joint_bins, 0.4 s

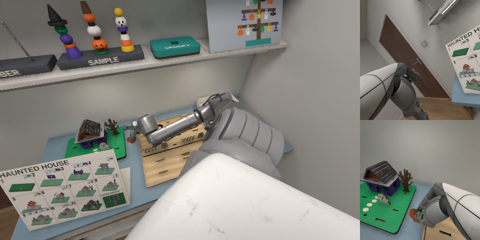R joints 16 61 -52 116 8 -60 122, 573 -315 924, 25 40 -88, 74 -66 -9, 0, tips 17 44 134, 18 59 135, 7 49 68, -11 47 60. L joints -10 52 -20 132 -7 -50 57, 521 354 1042, 46 0 -89, -89 0 -46, 104, tips 9 10 133, 25 -112 135, 6 -113 135, -11 -113 131. Torso joints 872. Base. Head -58 47. Camera 96 -68 1570, 36 -58 -73, -85 -53 0

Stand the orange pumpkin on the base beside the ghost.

168 97 118 84 167 129 111 0 128 128 128 128 128 128 128 128 128 128 128 128 128 128 128 129 128 128 128 255 128 128 128 128 128 128 128 128 128 128 128 128 128 128 128 128 128 128
